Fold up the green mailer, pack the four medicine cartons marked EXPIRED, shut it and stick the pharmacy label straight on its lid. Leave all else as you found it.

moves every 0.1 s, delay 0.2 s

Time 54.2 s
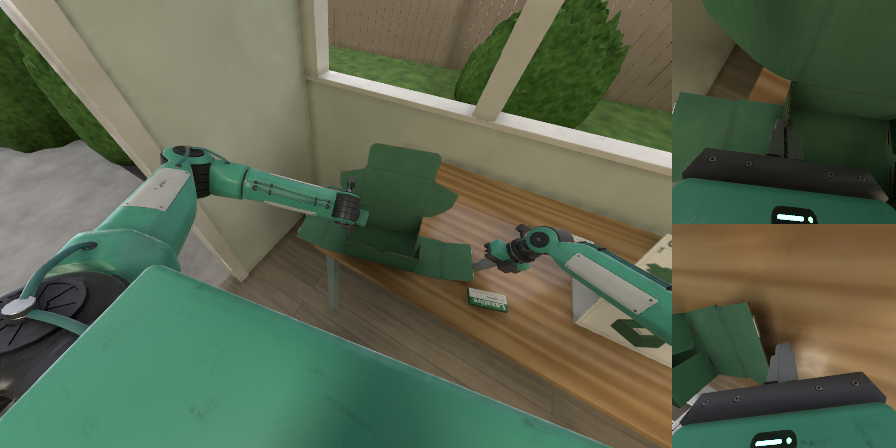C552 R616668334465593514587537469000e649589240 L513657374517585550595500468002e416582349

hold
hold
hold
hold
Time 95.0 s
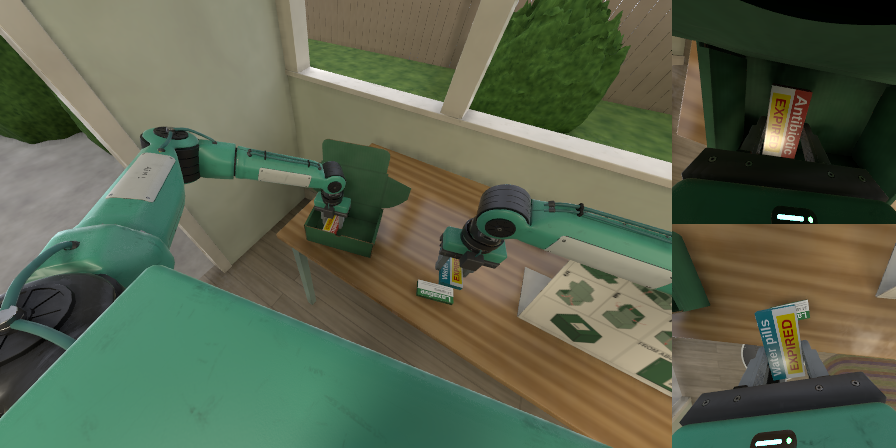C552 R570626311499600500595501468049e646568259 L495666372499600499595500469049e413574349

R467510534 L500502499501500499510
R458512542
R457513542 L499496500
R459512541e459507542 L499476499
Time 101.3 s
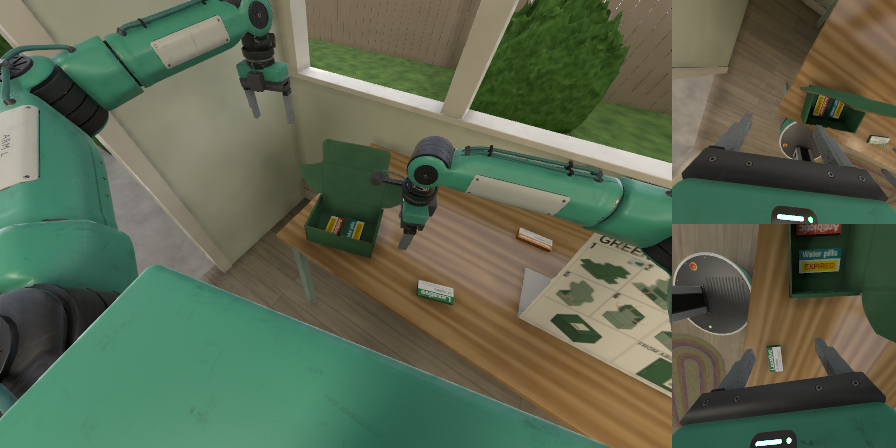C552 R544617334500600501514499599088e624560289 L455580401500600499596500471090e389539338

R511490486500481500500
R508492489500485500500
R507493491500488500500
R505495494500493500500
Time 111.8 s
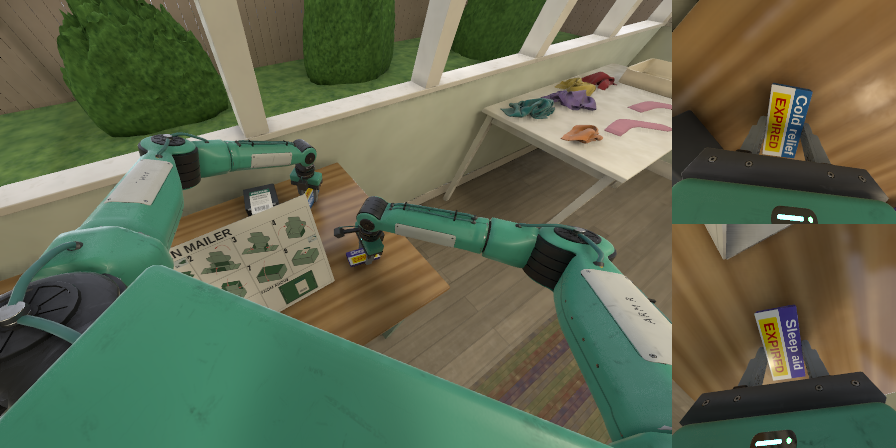C552 R525664344500600500470500595049e601588297 L470664409500600500596500472049e410575348

R517474486500524500500 L489434493500502500500e482472496
R520479486500528500500 L488434492499502500500e481473493
R521481484499530500500 L487432491499502500500e482475493
R522480484499531500500e510498493 L486432491500502501500e485475492
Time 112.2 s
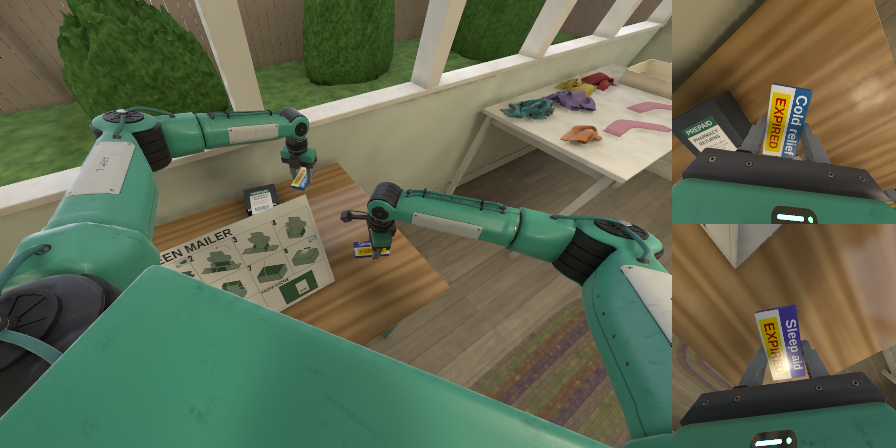C552 R531650340500600501498499600049e609580295 L467637407500600500595500470049e401561346

R522481484500530500500e522496485 L486432491500502501500e488475491
R522481484501530501500e523496484 L487432491499502500500e490476493
R521480483500530501500e521495484 L487432491499502500500e492478493
R521480484499531500500 L487436492500502500500e494480494
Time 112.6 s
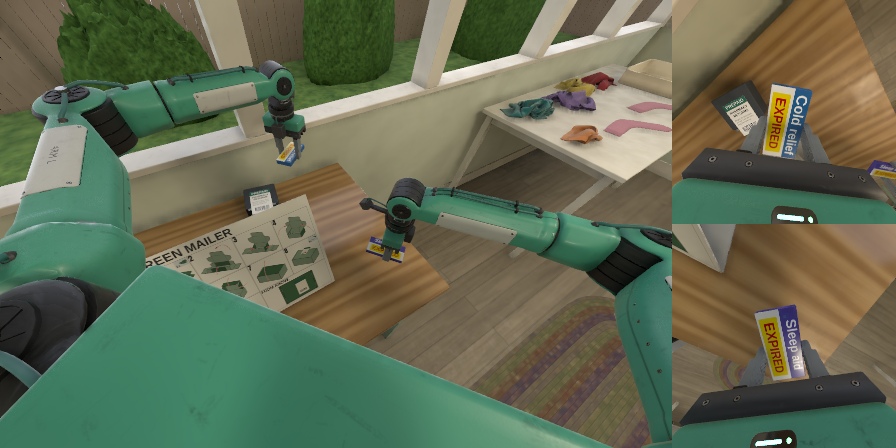C552 R540641334500600501543500590049e619578289 L461608404500600500595500468049e392550342

R521481484500530500500 L492461494
R521481484500530500500 L498487497
R522481485499530500500
R522481485499530500500
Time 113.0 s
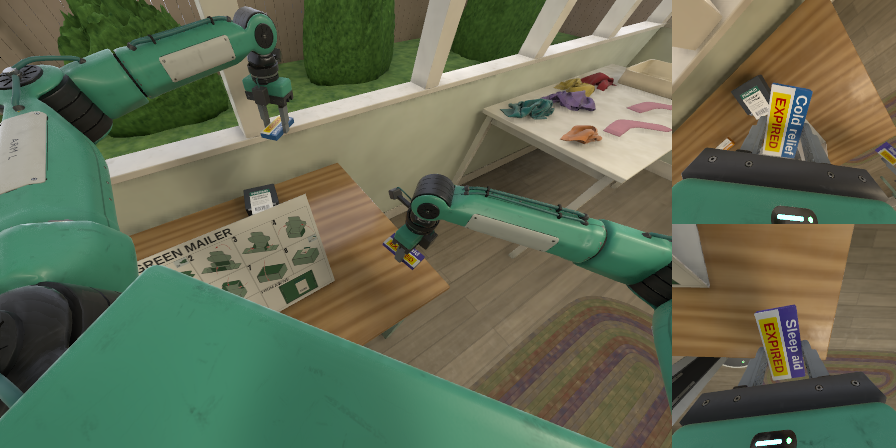C552 R549633327499600501579500562049e628576282 L456587401500600500594500466049e388542339

R521481484500530500500
R521481483500530500500
R521481483500530500500e516490481
R520482484500529500500
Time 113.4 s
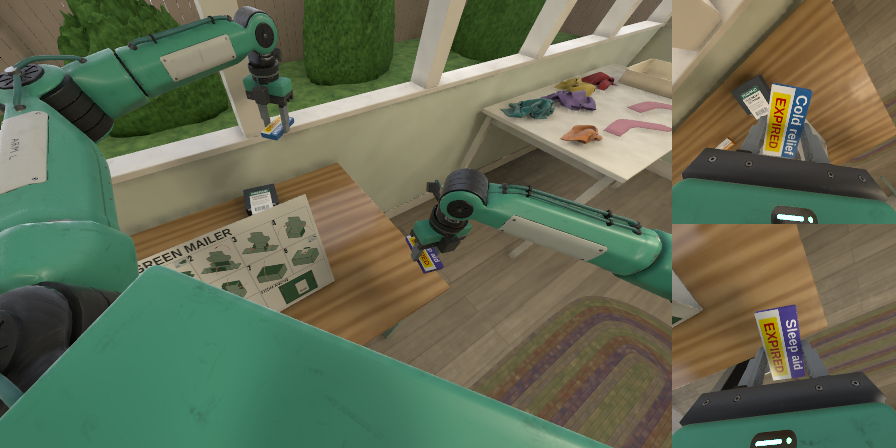C552 R558624320499600501598501520049e636574274 L456587402500600500594500466049e388542339

R517484487500525500500 L500499499
R514487490499520500500
R511489492499516500500
R509492493500512500500
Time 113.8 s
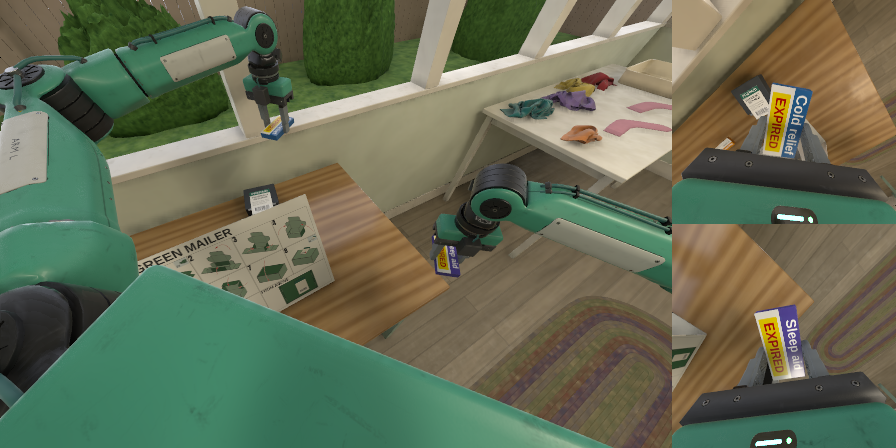C552 R566617315499600501598501479049e643570265 L456587402500600500594500466049e388542339

R505495495500507500500
hold
hold
hold
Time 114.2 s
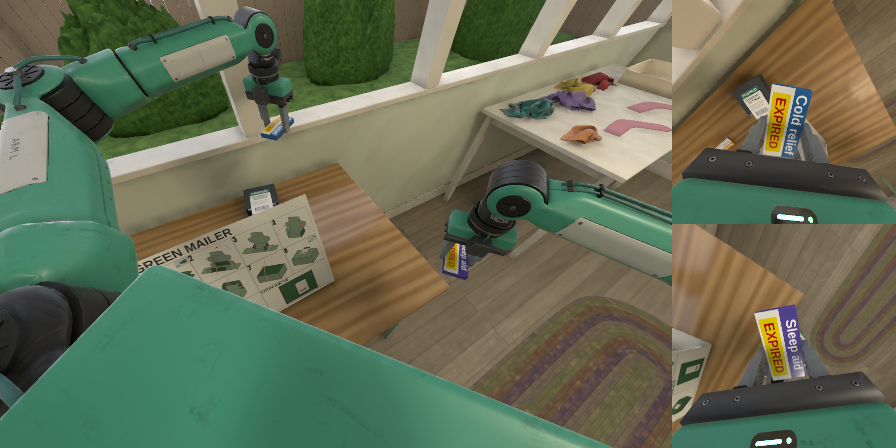C552 R569614313499600500593501464049e645569261 L456587402500600500594500466049e388542339

hold
hold
R500500498
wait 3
B499501501
B496505506
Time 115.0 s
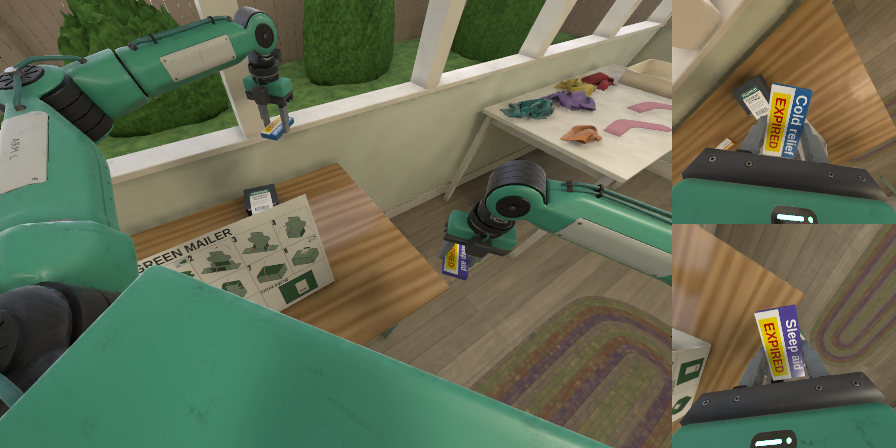C552 R569615312499600500594501465049e645569261 L456587402500600500594500466049e388542339

B492510512
B487515518
B483520525
B479524531
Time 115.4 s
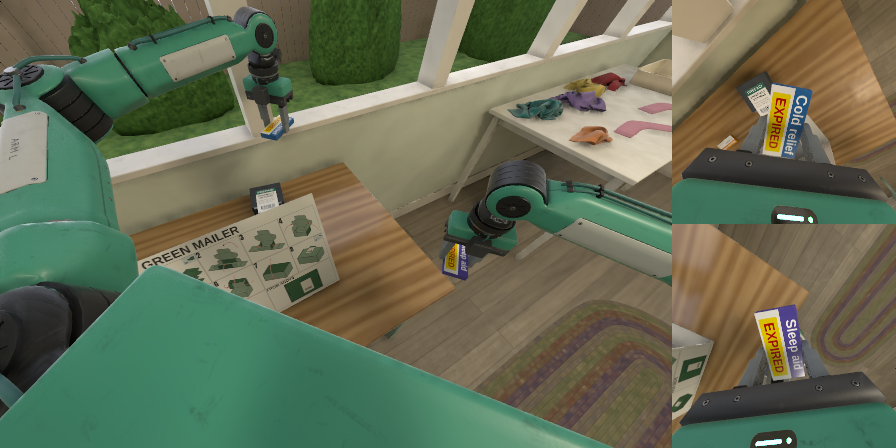C552 R568615312499600500594501465049e646569260 L456587401499600500594501466049e389542339

B475529537
B470533542
B467537547
R498498498 B464540552
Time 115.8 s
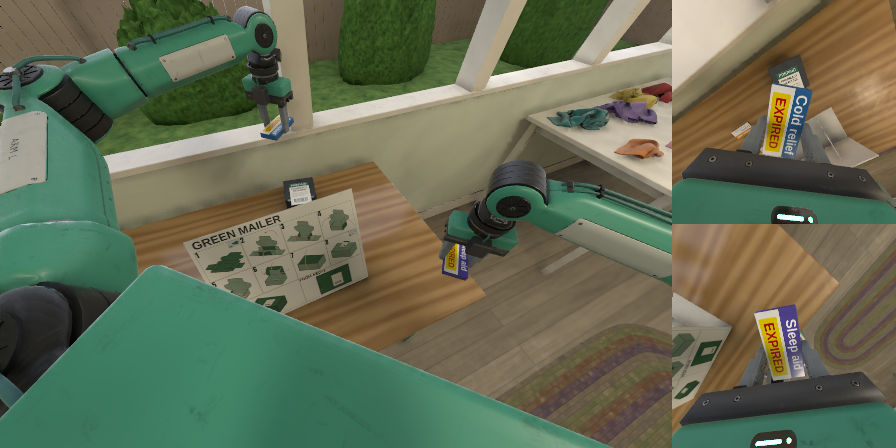C552 R568615312499600500594501465049e645569261 L456587401499600500594500466049e387542338

B461544556
B458546559
B455548562
B453550565
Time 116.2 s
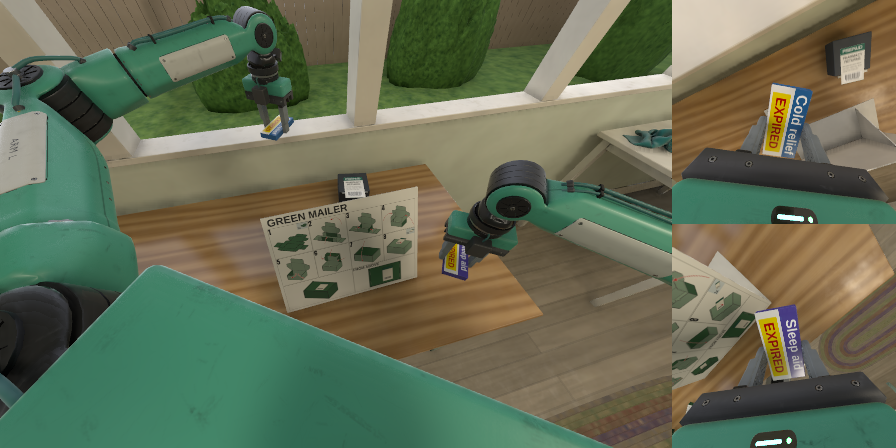C552 R568615312499600500594501465049e649569259 L456587401500600500594500466049e394542342

L500498497500500500500 B452551567
B451552569
B452552568
B451553569
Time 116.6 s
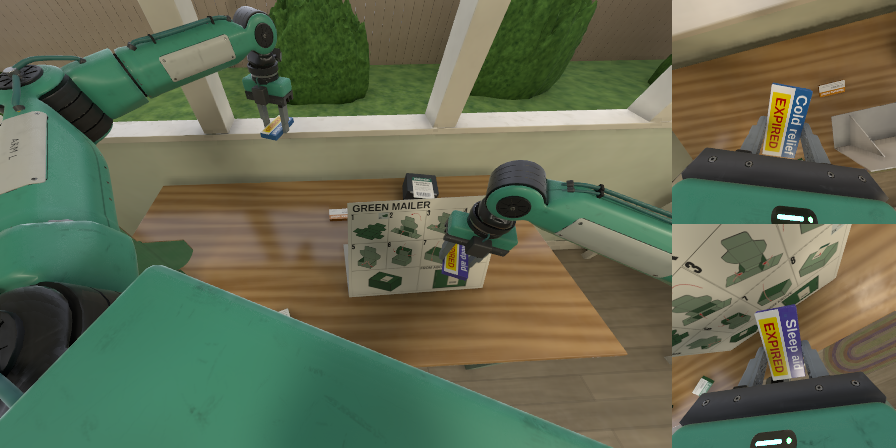C552 R568615312499600500594501465049e650569258 L456587401500600500594500466049e395542342

L500498498 B452552567
B452552568
B454549564
B455548563
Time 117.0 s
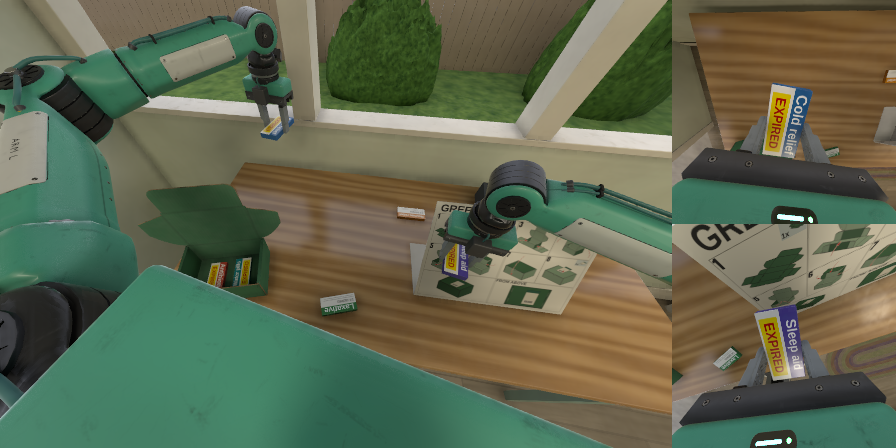C552 R569615312499600500594501465049e650569258 L456587401500600500594500466049e395542342

B458546560
B462543555
B464540551
B466537547
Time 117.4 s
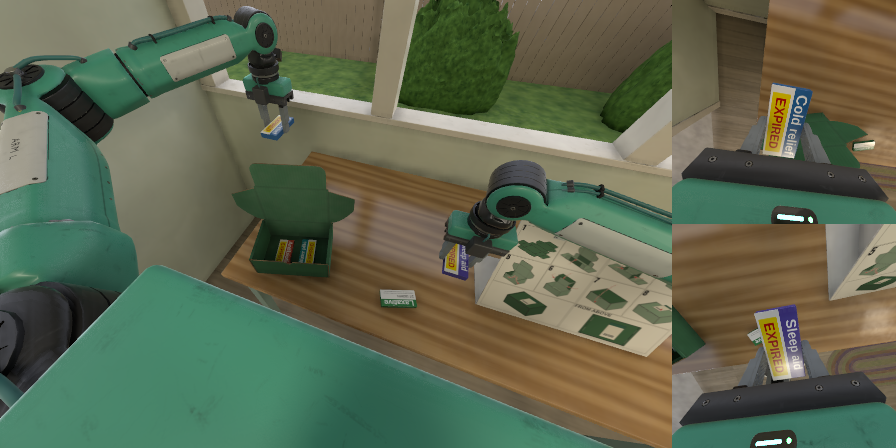C552 R569614312500600500594500465049e650569259 L457587402500600500594500466049e395542342

B471532542
B475529537
B479525531
B482520525
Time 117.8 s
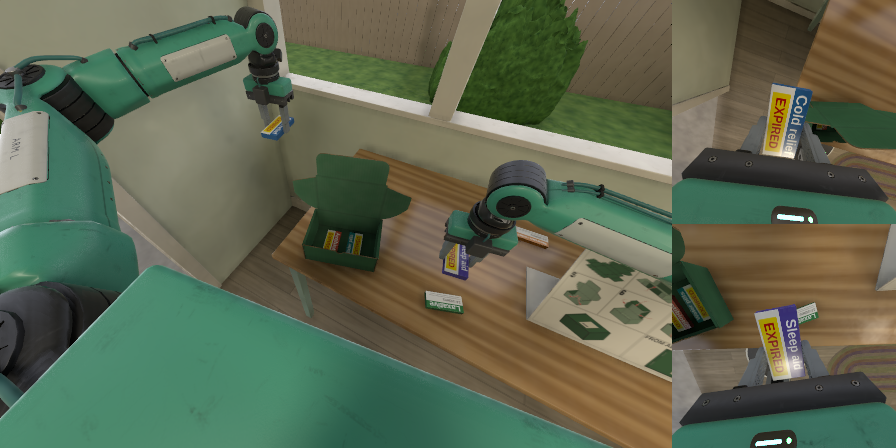C552 R569614312500600500594500465049e646569261 L457587402500600500594500466049e389542339

B487515519
B492510512
B496505506
hold
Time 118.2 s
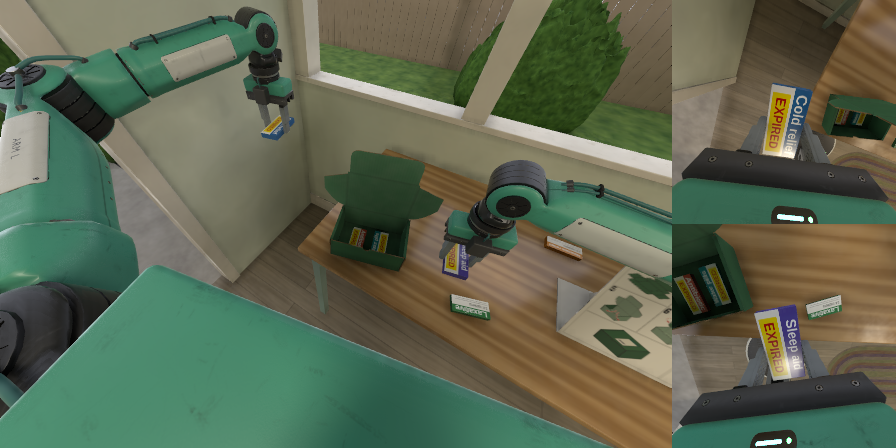C552 R569614313500600500594500465049e647569261 L457587402500600500594500466049e391542340

hold
hold
hold
R485512518 L506516484
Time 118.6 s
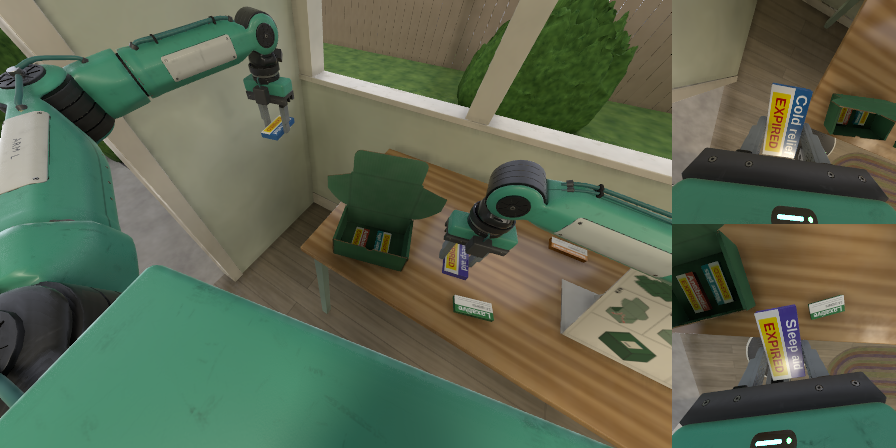C552 R569615312499600500594501465049e645569261 L456587402500600500594500466049e388542339

R473527539500499500500 L514533470500499500500
R468533548500498500500 L517541467
R468532548501498500500 L517541467500499500500
R468532546501498500500 L517539465500498500500e497511499
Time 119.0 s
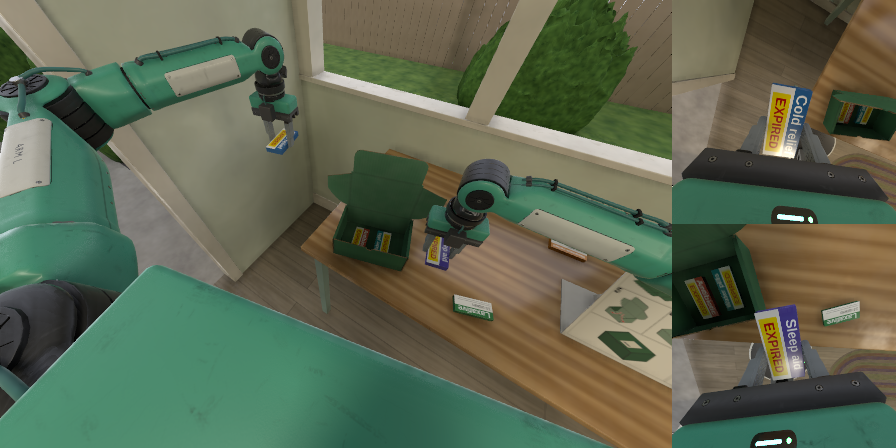C552 R561622324499600499594501465049e640572270 L460597394499600500594501466049e387545338

R468532546501498500500e458513536 L517538464e500510501
R468531546501498500500 L517538465500499499500e504512503
R471528543 L517538467
R481518527 L515533471500499500500
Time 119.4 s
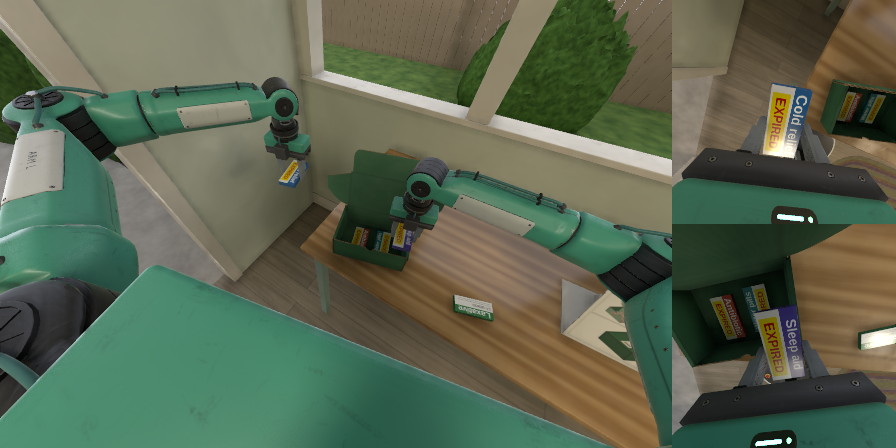C552 R548636344499600499595500468049e623579286 L467614379499600500595501468049e385550337

R494505509 L512525476
R501500499502499500500 L510518480500499500500
L508514485
L504508492
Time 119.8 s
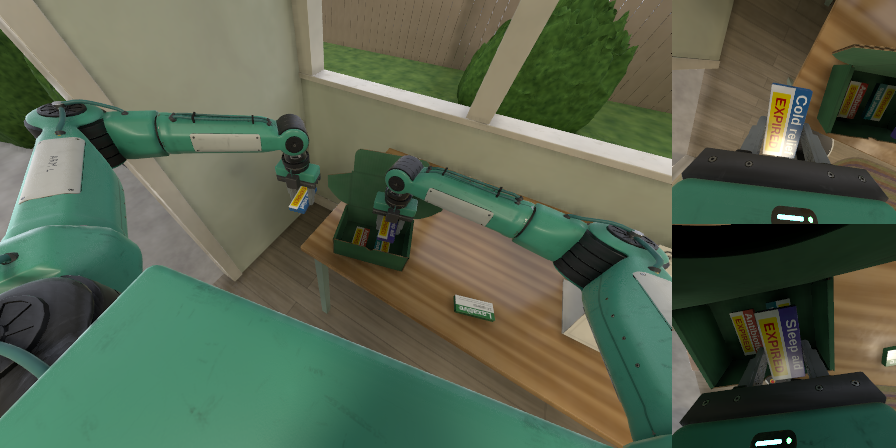C552 R541642354500600500595500469049e611582293 L474628366499600500595501470049e387555339

hold
L500499499
hold
hold
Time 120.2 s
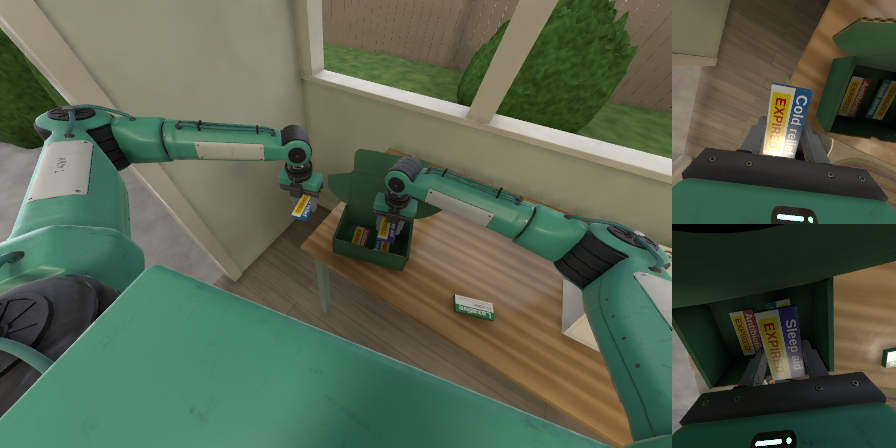C552 R541643354500600500595500470049e611582293 L475631365499600500595500470049e388557339

hold
R500518499
R500537499
R500542499e491518497
R500539499
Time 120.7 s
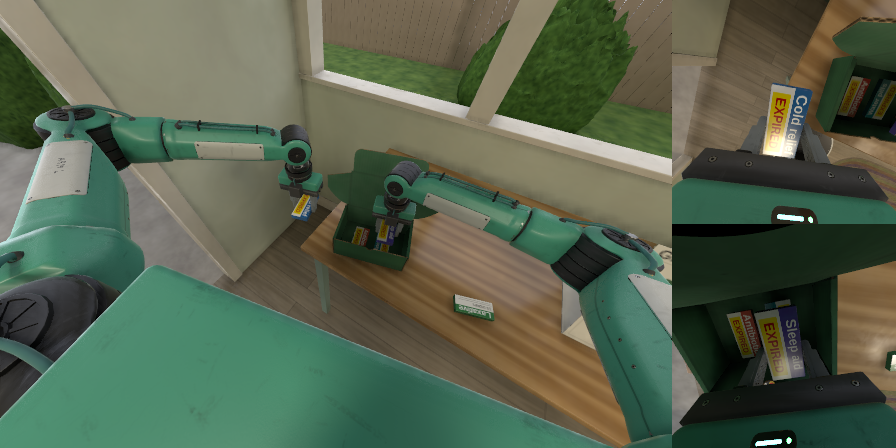C552 R541648354500600500595500470049e611584293 L475631365500600500595500470049e388556339

R500528499
R501518498500500500503 L504500498
R501507499 L522505496
R500501499501500500511 L542511494
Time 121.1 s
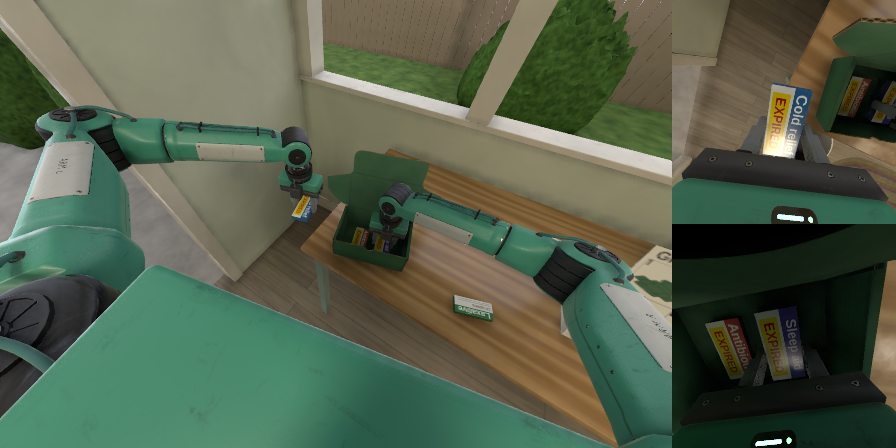C552 R541665354500600500595500470052e607593291 L475632365500600500595500470049e388557340

L552513492
R501496499 L552513492
R500476499 L552514491e550510518
R501455498 L551513492e551509515
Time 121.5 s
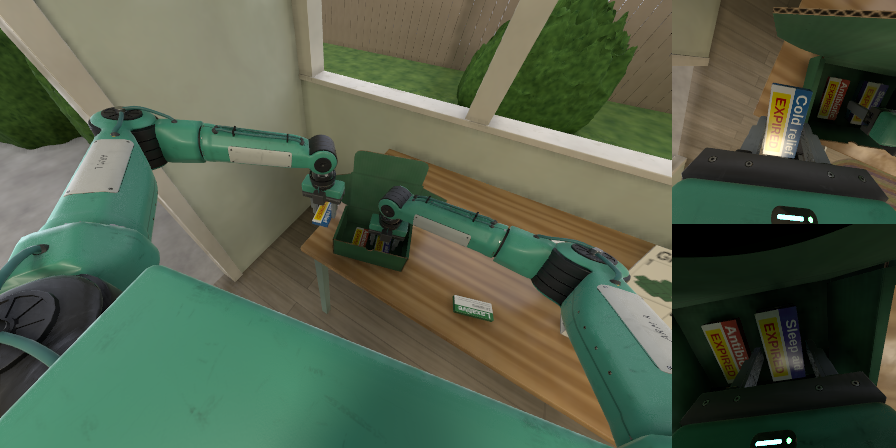C552 R541666354500600500595500470063e607593291 L492637363499600500595501470049e401560346

R505446496500498500500 L551513492e552509512
R511448492500495501497 L548512492
R522451485500488502500 L531507495
R527449479501480501497e532471485 L513505495
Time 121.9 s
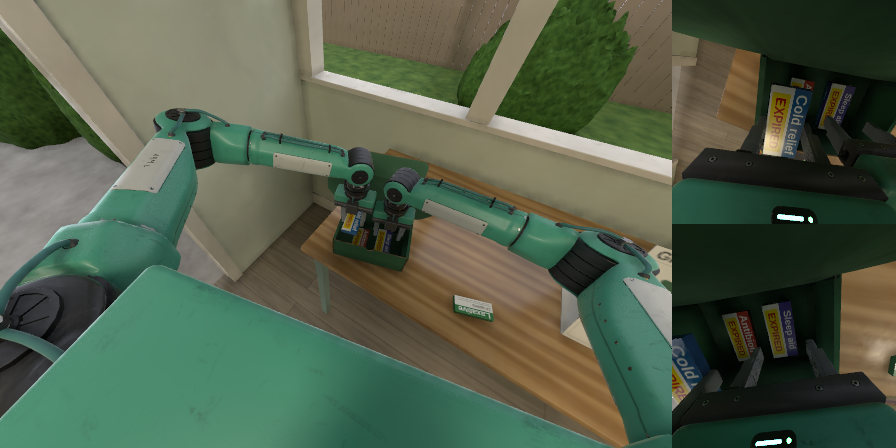C552 R544646352498600501596502471060e614584290 L516643360501600500596499471049e426565354

R535453478503476500500e537470478
R539459480503475502497 L498499499
R539462486504472504500
R536465493505470505497
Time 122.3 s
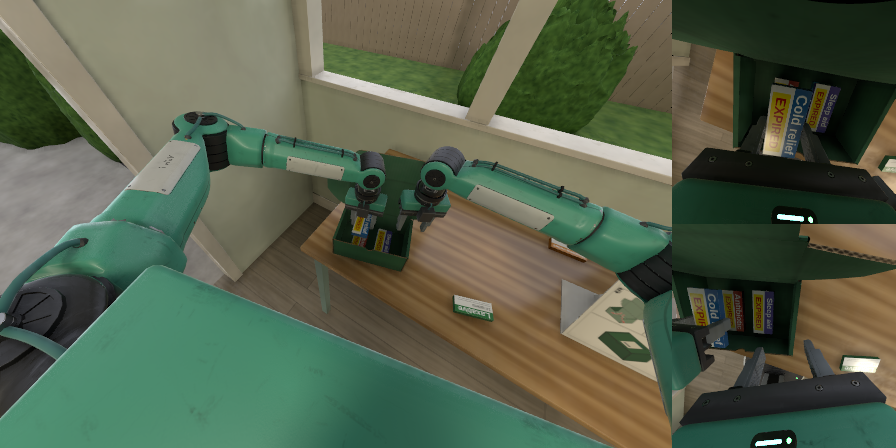C552 R556627345495600503600505499054e626575284 L520645359500600500595500470049e430566354

R534467497506470506500
R532469500506471506500
R527474507507472505500
R520482514507474505500
